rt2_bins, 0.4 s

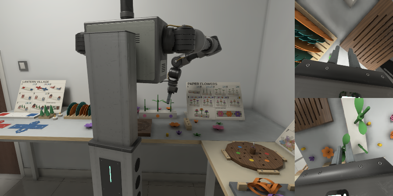R 450 -119 150, -5 21 -98, 97 24 0, 13. L 320 198 101, 10 -11 -99, -71 -70 1, 28. Base. Camera -741 -369 474, 92 32 -24, 32 -95 -1

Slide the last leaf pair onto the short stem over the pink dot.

0 154 118 146 128 127 182 235 98 193 122 122 122 160 190 128 128 128
